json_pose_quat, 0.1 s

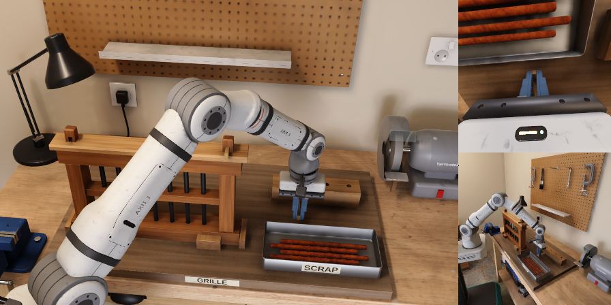R 579 -324 73, 0 0 -100, -23 97 0, 7. Camera -455 -477 1001, 77 26 -58, 32 -95 1
{"arm": {"position": [0.579, -0.324, 0.073], "rotation": [0.000, -0.117, 0.993, -0.001], "gripper": 0.007}}

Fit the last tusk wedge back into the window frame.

{"arm": {"position": [0.579, -0.324, 0.126], "rotation": [-0.001, -0.117, 0.993, 0.000], "gripper": 0.000}}
